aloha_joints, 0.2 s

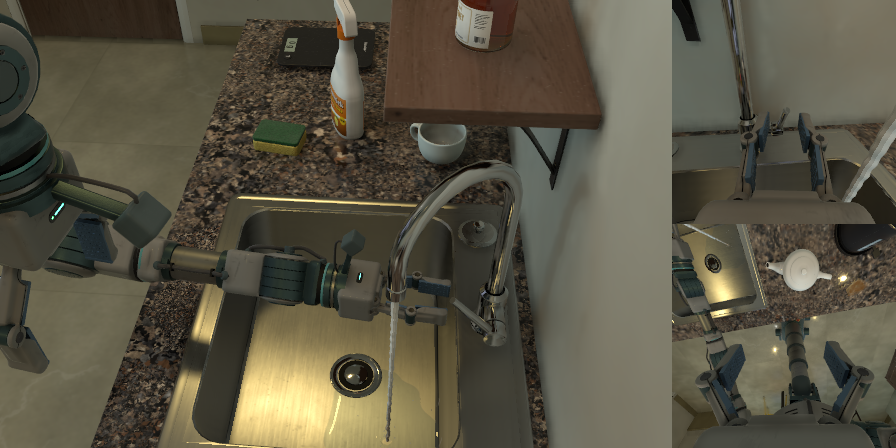R joints 121 1 -88 68 -62 103 -109, 447 77 1369, -1 0 -100, 0 -100 0, 96. L joints 24 27 -10 68 -13 0 41, 711 421 1032, 100 4 0, 4 -100 -1, 38. Torso joints 502. Camera 738 -196 1790, -19 68 -71, 97 24 -2
[0.417, 0.479, -0.166, 1.194, -0.221, -0.004, 0.714, 0.39, 2.106, 0.014, -1.538, 1.189, -1.081, 1.794, -1.902, 1.00, 0.502]

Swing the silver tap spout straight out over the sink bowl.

[0.262, 0.513, -0.110, 1.470, -0.231, -0.174, 0.747, 0.39, 2.107, 0.016, -1.538, 1.191, -1.080, 1.794, -1.901, 1.00, 0.502]
